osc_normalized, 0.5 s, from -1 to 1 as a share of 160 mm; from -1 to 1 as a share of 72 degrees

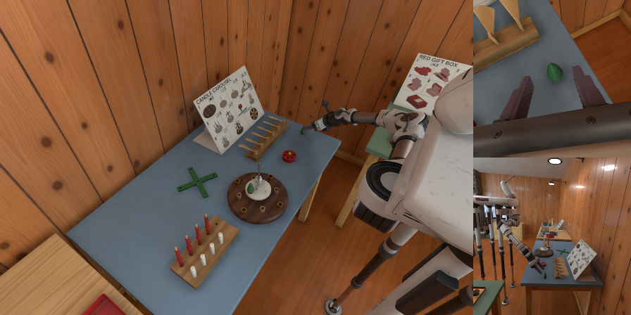R 643 -591 73, 69 -18 -70, -26 -97 -1, 55. Base. Camera 310 548 990, 40 -57 -72, -82 -58 0

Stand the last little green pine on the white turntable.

[0.148, -0.039, -0.297, -0.005, 0.001, 0.002, 0.00, 0.000, 0.000, 0.000]
